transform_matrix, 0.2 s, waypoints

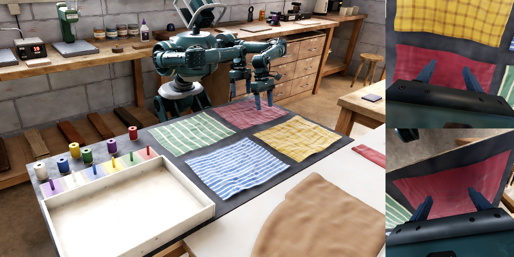R 361 51 75, 23 -2 -97, 6 100 0, 87. L 530 38 72, 32 -2 -95, -6 -100 0, 65. Base. Camera 1316 -977 651, -69 52 -50, 59 81 2
right matrix: -0.970 0.061 0.234 0.361 0.058 0.998 -0.019 0.051 -0.235 -0.005 -0.972 0.075; gripper: 0.087
left matrix: 0.946 -0.060 0.318 0.530 -0.058 -0.998 -0.015 0.038 0.319 -0.004 -0.948 0.072; gripper: 0.065
base: 0.000 0.000 0.000

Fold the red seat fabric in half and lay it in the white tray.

right matrix: -0.970 0.060 0.234 0.361 0.057 0.998 -0.018 0.051 -0.234 -0.004 -0.972 0.056; gripper: 0.074
left matrix: 0.946 -0.060 0.319 0.530 -0.058 -0.998 -0.016 0.039 0.320 -0.003 -0.947 0.054
